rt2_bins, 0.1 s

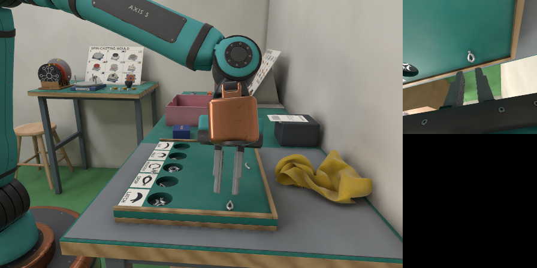R 746 14 65, 11 -46 -88, 97 24 -1, 20. Camera 870 -389 303, -37 87 -32, 92 40 1

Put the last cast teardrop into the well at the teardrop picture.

0 128 128 128 128 128 128 209
